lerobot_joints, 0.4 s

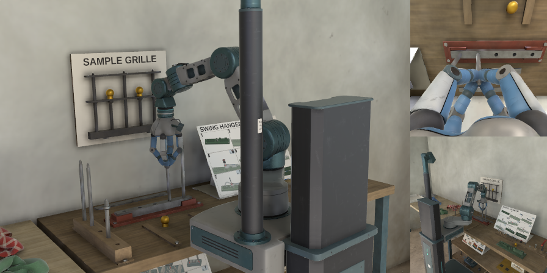R joints 50 -62 22 93 0 65 -27, 562 -38 182, 0 0 -100, 77 64 0, 5, tips 0 -9 156, 10 0 157, 0 14 157, -13 0 157. Torso joints 589. Base. Camera -860 964 600, 76 -63 -19, -64 -77 -2
{"j1.pos": 49.8, "j2.pos": -62.5, "j3.pos": 21.5, "j4.pos": 93.3, "j5.pos": -0.1, "j6.pos": 65.1, "j7.pos": -26.8, "grip.pos": 3, "thumb_x.pos": 0.0, "thumb_y.pos": -9.5, "thumb_z.pos": 156.1, "index_x.pos": 10.4, "index_y.pos": 0.0, "index_z.pos": 156.5, "middle_x.pos": 0.0, "middle_y.pos": 14.4, "middle_z.pos": 156.5, "ring_x.pos": -13.0, "ring_y.pos": 0.0, "ring_z.pos": 156.6, "t1.pos": 589.4, "forward.pos": 0.0, "left.pos": 0.0, "turn_left.pos": 0.0}

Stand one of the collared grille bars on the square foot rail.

{"j1.pos": 50.5, "j2.pos": -63.2, "j3.pos": 22.3, "j4.pos": 95.5, "j5.pos": -0.1, "j6.pos": 62.2, "j7.pos": -26.8, "grip.pos": 0, "thumb_x.pos": -1.0, "thumb_y.pos": 9.5, "thumb_z.pos": 144.1, "index_x.pos": -22.6, "index_y.pos": 3.0, "index_z.pos": 130.5, "middle_x.pos": -2.0, "middle_y.pos": -21.6, "middle_z.pos": 129.5, "ring_x.pos": 22.0, "ring_y.pos": 3.0, "ring_z.pos": 129.6, "t1.pos": 589.4, "forward.pos": 0.0, "left.pos": 0.0, "turn_left.pos": 0.0}
